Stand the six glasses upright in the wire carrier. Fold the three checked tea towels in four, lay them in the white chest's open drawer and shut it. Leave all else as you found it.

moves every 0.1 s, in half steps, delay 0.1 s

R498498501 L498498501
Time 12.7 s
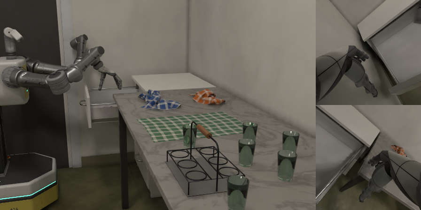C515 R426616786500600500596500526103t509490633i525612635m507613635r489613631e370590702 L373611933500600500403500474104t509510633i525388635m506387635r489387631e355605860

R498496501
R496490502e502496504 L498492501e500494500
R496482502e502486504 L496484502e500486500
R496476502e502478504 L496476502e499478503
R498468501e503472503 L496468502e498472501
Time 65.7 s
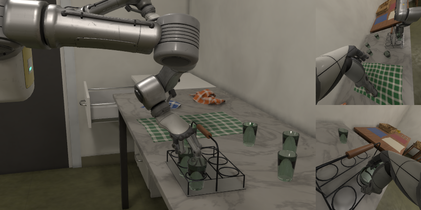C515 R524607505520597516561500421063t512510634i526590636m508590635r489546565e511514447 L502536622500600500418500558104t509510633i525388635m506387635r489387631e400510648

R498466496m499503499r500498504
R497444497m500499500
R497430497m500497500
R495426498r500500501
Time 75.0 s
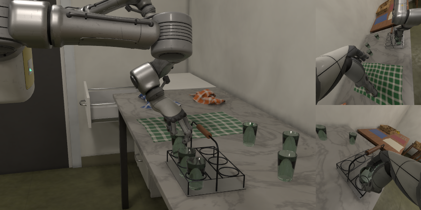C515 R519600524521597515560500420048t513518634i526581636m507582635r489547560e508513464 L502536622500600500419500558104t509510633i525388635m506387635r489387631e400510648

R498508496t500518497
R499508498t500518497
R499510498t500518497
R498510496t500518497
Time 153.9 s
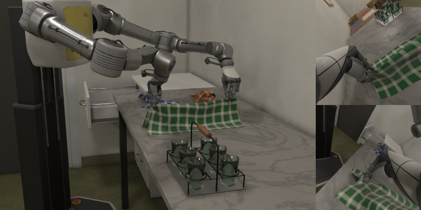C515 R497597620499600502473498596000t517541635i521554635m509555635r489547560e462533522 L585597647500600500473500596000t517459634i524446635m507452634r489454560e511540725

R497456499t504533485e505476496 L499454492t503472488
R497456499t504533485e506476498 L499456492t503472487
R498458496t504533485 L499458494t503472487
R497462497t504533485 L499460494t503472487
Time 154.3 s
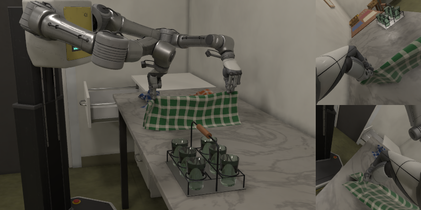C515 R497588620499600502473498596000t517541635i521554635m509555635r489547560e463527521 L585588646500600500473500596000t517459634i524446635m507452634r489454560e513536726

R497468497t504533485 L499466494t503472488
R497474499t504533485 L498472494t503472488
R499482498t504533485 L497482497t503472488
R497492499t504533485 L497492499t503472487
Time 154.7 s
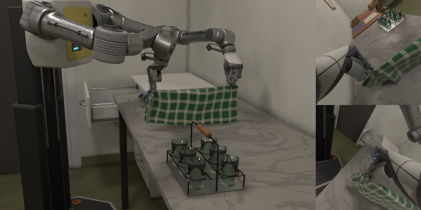C515 R497581620499600502473498596000t517541635i521554635m509555635r489547560e464523520 L586581645500600500473500596000t517459634i524446635m507452634r489454560e514533726

Rt504533485 Lt503472487
Rt504533485 Lt503472488
Rt504533485 Lt503472488
Rt504533485 Lt503472488
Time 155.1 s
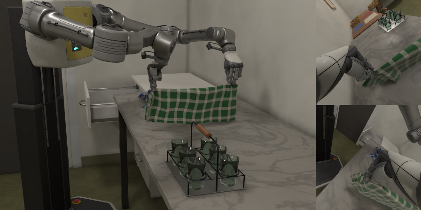C515 R497580620499600502473498596000t517541635i521554635m509555635r489547560e464522520 L586580645500600500473500596000t517459634i524446635m507452634r489454560e514532725

Rt504533485 Lt503472487
Rt504533485 Lt503472487
Rt504533485 Lt503472488
Rt504533485 Lt503472488
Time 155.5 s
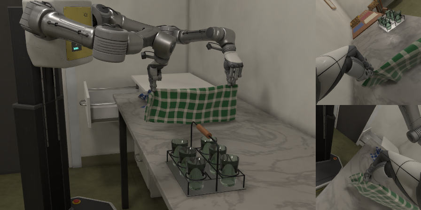C515 R497580620499600502473498596000t517541635i521554635m509555635r489547560e464522520 L586580645500600500473500596000t517459634i524446635m507452634r489454560e514532725

Rt504533485 Lt503472488
Rt504533485 Lt503472487
Rt504533485 Lt503472487
Rt504533485 Lt503472488
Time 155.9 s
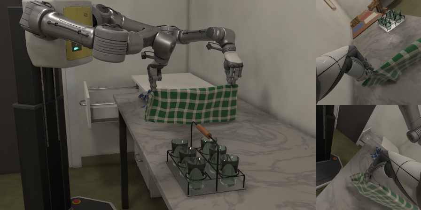C515 R497580620499600502473498596000t517541635i521554635m509555635r489547560e464522520 L586580645500600500473500596000t517459634i524446635m507452634r489454560e514532725

Rt504533485 Lt503472488
Rt504533485 Lt503472488
Rt504533485 Lt503472487
Rt504533485 Lt503472487
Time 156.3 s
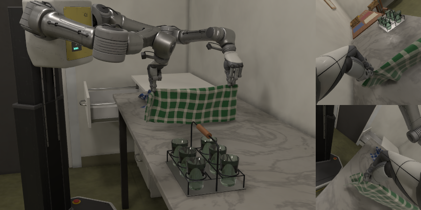C515 R497580620499600502473498596000t517541635i521554635m509555635r489547560e464522520 L586580645500600500473500596000t517459634i524446635m507452634r489454560e514532725

Rt504533485 Lt503472488
Rt504533485 Lt503472488
Rt504533485 Lt503472488
Rt504533485 Lt503472487
Rt504533485 Lt503472487
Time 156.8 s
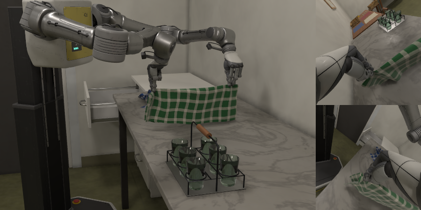C515 R497580620499600502473498596000t517541635i521554635m509555635r489547560e464522520 L586580645500600500473500596000t517459634i524446635m507452634r489454560e514532725

Rt504533485 Lt503472488
Rt504533485 Lt503472488
R494502507497500499500t504533485 L494500507t503472488
R491506515495500498500t504533485 L492504517497500499500t503472487
R489510524492500497500t504533485 L491508526495500498500t503472487e492502521
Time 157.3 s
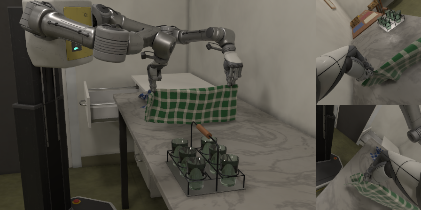C515 R497580620499600502473498596000t517541635i521554635m509555635r489547560e464522520 L585580645500600500473500596000t517459634i524446635m507452634r489454560e514532726

R488512533490500498500t504533485 L490510533493500499500t503472488
R487514536489500496500t504533485 L489514535493502499500t503472488
R487518534489500496500t504533485 L489518535493500499500t503472488
R486520532490500498500t504533485 L488518532493500499500t503472488
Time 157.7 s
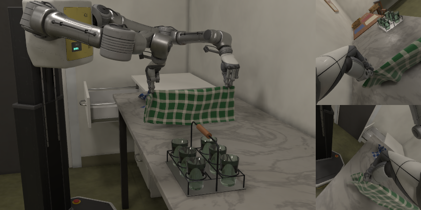C515 R495584627501600494473506596000t517541635i521554635m509555635r489547560e468522526 L584584652501600495473505596000t517459634i524446635m507452634r489454560e510533733

R488522532492500497500t504533485 L489520529493500499500t503472488
R489522529491500495500t504533485 L489522531492500497500t503472488
R489524529489500496500t504533485 L489524531492500497500t503472488
R489524531489500496500t504533485 L489524531493500499500t503472488
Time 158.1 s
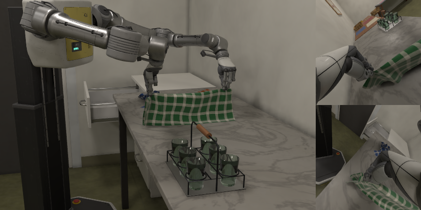C515 R493589634504599487473514595000t517541635i521554635m509555635r489547560e473524534 L582589659503599490473511596000t517459634i524446635m507452634r489454560e506537739

R489524531490500498500t504533485 L489524529493500499500t503472488
R489524529490500498500t504533485 L489524529492500497500t503472488
R489524529491500495500t504533485 L489524529492500497500t503472488
R489524529491500495500t504533485 L489524529493500499500t503472488
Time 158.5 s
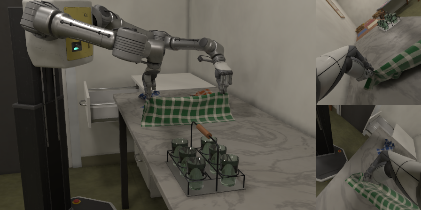C515 R491595640505598479474522594000t517541635i521554635m509555635r489547560e477526543 L580594665505599484473517595000t517458634i524447635m507452634r489454560e501540744

R489526529492500497500t504533485 L488524527495500498500t503472488
R490526526492500497500t504533485 L490524528495500498500t503472488
R490526526495500498500t504533485 L490526526495500498500t503472488
R490526526495500498500t504533485 L491526526496500500500t503472488
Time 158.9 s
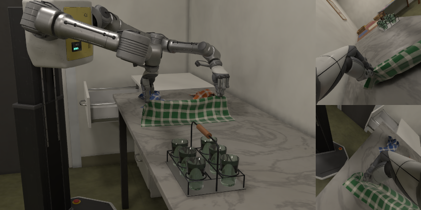C515 R489600646507596473474528592000t517541635i521554635m509555635r489547560e479529551 L579600671506598479473521594000t517458634i524447635m507452634r489454560e496543748

R490528526495500498500t504533485 L490528526496500500500t503472488
R490528526495500498500t504533485 L490526526t503472488
R489528524495500498500t504533485 L490528526497500497500t503472488
R491526524494500496500t504533485 L491526524495500498500t503472488
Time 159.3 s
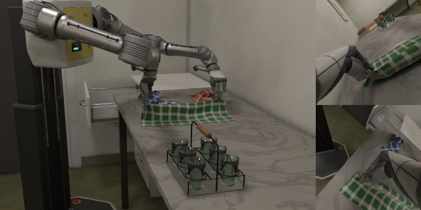C515 R488607652508595469475532591000t517541635i521554635m509555635r489547560e480532559 L577606677506597476474524593000t517458634i524446635m507452634r489454560e493547750

R490528526495500498500t504533485 L491526524495500498500t503472487
R490526528495500498500t504533485 L490526526t503472487
R490526526495500498500t504533485 L490526526497500499500t503472488
R490526526497500497500t504533485 L490526526497500499500t503472488
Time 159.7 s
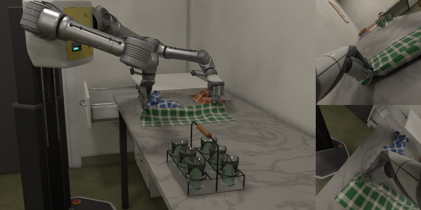C515 R486613657509593465475537590000t517541635i521554635m509555635r489547560e481536568 L575612682508596473474528592000t517458634i524446635m507452634r489454560e489550751

R490524526t504533485 L490524526497500499500t503472488
R490522526499500498500t504533485 L490520526t503472487e496506500
R491520524t504533485 L491518524t503472487
R491514519t504533485 L494514520t503472487
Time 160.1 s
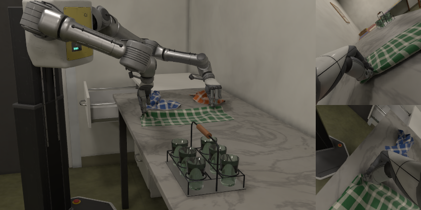C515 R484618663510592463475539589000t517541635i521554635m509555635r489547560e480539575 L574618688508596471474530592000t517458634i524446635m507452634r489454560e487553752

R493510514t504533485 L494512516t503472488
R495506509t504533485 L494504507t503472488
Rt504533485 Lt503472488
Rt504533485 Lt503472487
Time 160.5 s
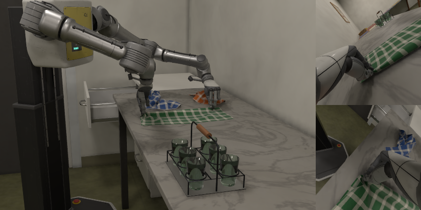C515 R484621666510592463476538589000t517541635i521554635m509555635r489547560e479541579 L573620691508596471474530592000t517458634i525446636m507452634r489454560e486553753

Rt504533485 Lt503472487
Rt504533485 Lt503472488
Rt503526489i501488495m497492495r500499502 Lt502479491i498511495m499504496r500500502
Rt500506496i503502499m499505498r500499505 Lt500496497i501496500m500489500r500501506
Rt498490498i504517501m499516500r500496508 Lt498511500i501483500m501477502r500501508
Rt498486499i503521501m500520501r500497508 Lt498515500i500480501m500479501r500503508
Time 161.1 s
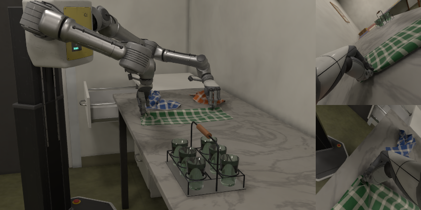C515 R484621666510592463476538589000t517543634i523553635m507557633r489545563e479541579 L573620691508596472474529592000t517458633i525446636m507447633r489455564e485553753

Rt497484501i502518501r500499506 Lt497516501i500481499m499484501r500501505
Rt499492501i501508500m499506501 Lt499507500i500491499m499493500r500501503
Rm500501500 Lt500502500i500498499
Rr500500501
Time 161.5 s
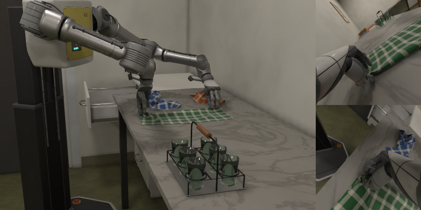C515 R484621666510592463476538589031t515527634i526574636m507575635r489544571e479541579 L573620691508596472474529592031t515473634i525426635m507426635r489456571e486553753

Rm500499500
R497496499
R496478502 L496488502
R496454506 L495476504
R503438501504506500500e512466488 L494462507
R510432489509516500500 L494454507i500499500m500499500
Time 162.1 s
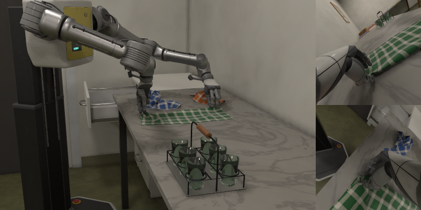C515 R484616667510592463476538589030t515527634i526574636m507574635r489543571e480539579 L573618691508596472474529592031t515473634i525426635m507426635r489456571e485552754

R517434475516524502500 L493450505
R522442466518528501500 L491450504503498501500t500502500i500498500m500498500
R525448463518528501500 L486450504505496502500
R525450463518528501500 L485450505506494504500i500498500
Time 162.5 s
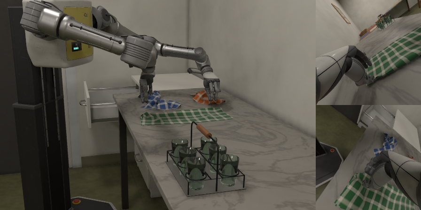C515 R487603663505596472490529595030t515527634i526574636m507574635r489543571e481535567 L572609693508596473473529592032t515473634i526425635m507425635r489456571e484547759

R523450464518530501500 L485450505506492504500t500502500m500498500e497456523
R523450464518530501500 L485452505508494503500i500498500e498456520
R528454464517530499500m500501500 L486450504507494501500t500503500i500498500m500498500e497460519
R531460465513532499500 L484450503505494502500e497458519
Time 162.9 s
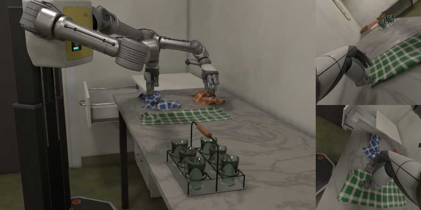C515 R493592656499599484510516598030t515527634i526574636m507574635r489543571e477535553 L569599694507597478468523592036t514475634i526423635m507423635r489456571e482537764

R534468468508534499500t500498500i500503500m500503500 L484450503506494504500t500503500i500498500m500498500e496458517
R538474468506534498500t500500499i500500499m501500500 L486452504506494504500t500501500
R540480467504534498500t500497500i500503500m500503500 L486452504507494501500t500502500i500497500m500497500
R539480470501534497500t500499500i499500500m499500500 L486450502507494501500i500498500m500498500
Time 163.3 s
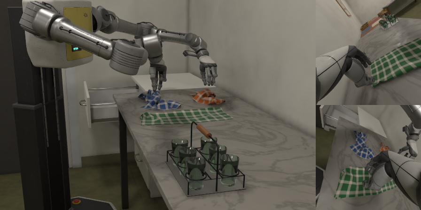C515 R501585650497600492534508594033t515526634i526575636m507576635r489543571e474536544 L566589695505598483463518591041t514478634i526421635m507421635r489456571e481528769

R539478470501534497500t499496500i500504500m500504500 L484450503506492504500t499503500i500497500m500497500
R538478468503534497500t500499500i500501500m500501500 L484452503506492504500t500502500i500499500m500499500
R540480467503536497500t499496500i500504500m500504500 L484452503508494503500t499503500i500497500m500497500
R540480467503536497500t500499500i500501500m500501500 L484452503508494503500t500501500i500499500m500499500
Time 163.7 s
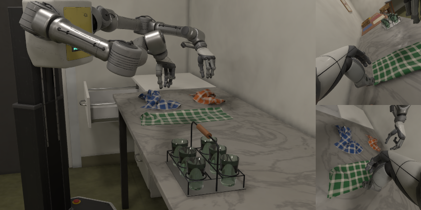C515 R510581643497600495557506582038t514524634i526578635m507578635r489543571e472537540 L564579697504599488458513590046t514480634i526418635m507418635r489456571e479519772

R541478469501534497500t499496500i500504500m500504500 L486450504506494504500t499503500i500497500m500497500
R539478470501534497500t500499500i500501500m501500500 L486450504505494502500t500501500i500499500m500499500
R539478470502534495500t499496500i500504500m500503500 L484452503505494502500t499503500i500497500m500497500
R538478468502534495500t500499500i500501500m500501500 L484452503508494503500t500501500i500499500m500499500
